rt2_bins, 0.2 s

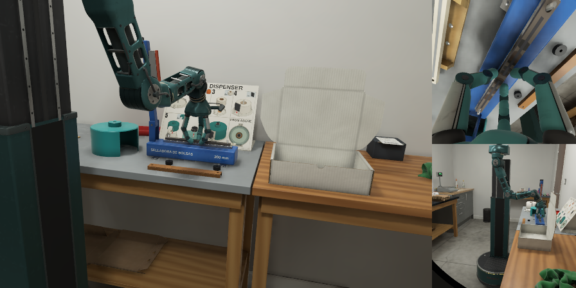R 189 457 78, 0 0 -100, 0 -100 0, 27, tips 0 -22 152, 19 11 152, -19 11 152. Base. Camera 490 -659 373, -19 95 -26, 98 21 4

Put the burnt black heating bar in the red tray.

0 128 128 128 128 128 128 242 128 131 128 124 126 127 132 126 127 128 128 128
